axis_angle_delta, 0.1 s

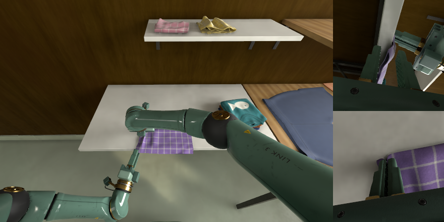R 536 111 777, 38 0 -93, 1 -100 0, 2. L 419 141 757, 98 -21 2, -2 -1 100, 25. Base. Head 0 48. Camera 155 0 1346, 67 0 -74, 0 -100 0

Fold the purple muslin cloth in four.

right position: -0.1 0.0 -0.1; rotation: -0.08 -0.70 -0.71 0.1; gripper: 0.0
left position: 0.3 0.0 0.6; rotation: -0.05 0.76 0.65 0.1; gripper: 1.8
base: 0.0 0.0 0.0
